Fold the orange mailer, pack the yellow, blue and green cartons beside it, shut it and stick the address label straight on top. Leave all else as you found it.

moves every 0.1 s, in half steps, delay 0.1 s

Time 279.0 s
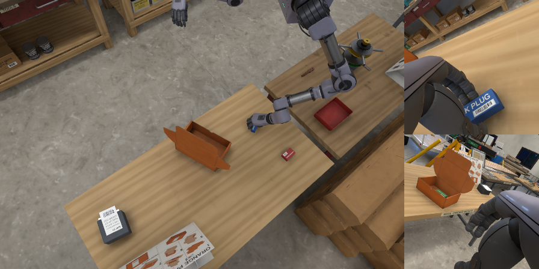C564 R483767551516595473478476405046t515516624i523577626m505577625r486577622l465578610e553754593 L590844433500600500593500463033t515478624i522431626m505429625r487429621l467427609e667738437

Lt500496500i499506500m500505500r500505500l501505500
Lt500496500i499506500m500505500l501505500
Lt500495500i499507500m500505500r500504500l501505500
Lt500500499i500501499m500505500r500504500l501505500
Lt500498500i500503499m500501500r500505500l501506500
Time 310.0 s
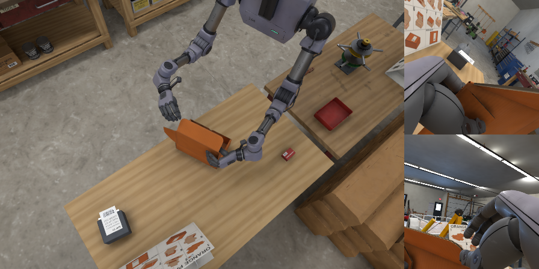C564 R478773404551554433481431430020t515530623i522566625m505563625r488562621l469562610e507774516 L516799368417524549550495587005t515474624i520455624m505454624r488445620l468434609e610772434

R458504519516506478500t500499501i500500501l499503499 Lr500502500l500501500
R460520512517508472500t500501501i500499500r500501500
R464528505514510469500
R468532503514510469500 Li498522487m500513492r500502499l500501500
R470534505514510469500
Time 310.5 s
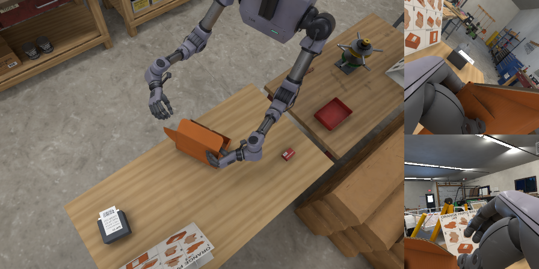C564 R466777408560549437459452423025t515527625i522566625m505566625r488566622l468568609e499771518 L516799368416524549550495587005t515474623i520455624m505454624r489447620l468435609e610772434

R470534503514510469500
R470534503516510468500
R468532503516510470500
R468534503514512471500
R470534503514512469500
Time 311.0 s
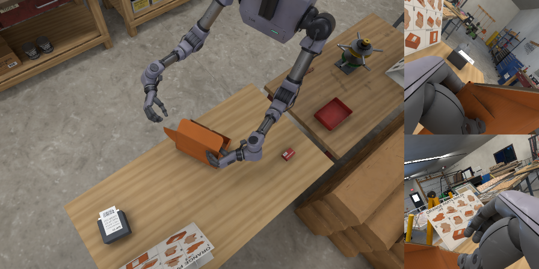C564 R458786409567539437441477423025t515527625i522566625m505566625r488566622l468568609e495769517 L516799368416524549550495587005t515474623i520455624m505454624r489448619l468436609e610772434

R471534502514510469500 Lt503464485m500514491l500501500
R480534498513508473500
R503530482511506480500
R518524476507504488500
R514514485
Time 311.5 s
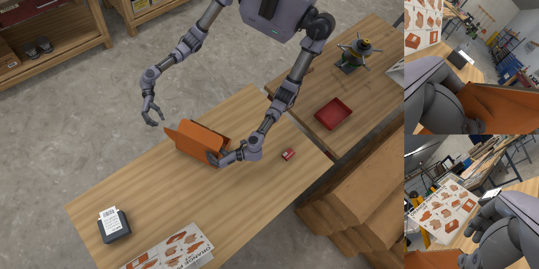C564 R456794406571529436433499426025t515527625i522566625m505566625r488566622l468568609e495767512 L516799368416524549550495587005t515474623i520455624m505455624r489449619l469437609e610772434

hold
Li498521488m500515490l500501500
hold
R505504494t500504500i500497500m500498500r500497500l501497500
R520508482500498500500t500507500i500495500m500495500r500495500l501495500
R531512470500496500500r500495500l501495500
